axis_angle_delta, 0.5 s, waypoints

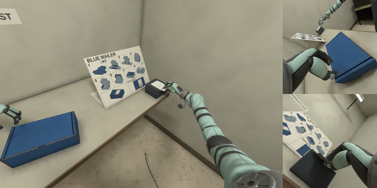R 633 -512 81, 81 26 -53, 50 17 85, 0, tips 13 31 104, 17 43 106, 4 45 105. L 614 245 127, 0 0 -100, -17 98 0, 30, tips 13 -18 104, 17 -60 105, 3 -61 105. Base. Head -28 30. Camera 162 -43 522, 67 -41 -62, -46 -88 8

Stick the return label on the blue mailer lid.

right position: -0.8 -0.3 1.2; rotation: -0.33 0.94 0.03 1.0; thumb: 0.1 0.9 -0.3; index: 0.0 -0.7 -0.3; middle: 0.0 -0.3 -0.1
left position: 0.1 0.0 0.0; rotation: 0.21 -0.55 0.81 0.9; thumb: 0.0 0.0 0.0; index: 0.0 0.0 0.0; middle: 0.0 0.0 0.0
head: 0.3 0.0
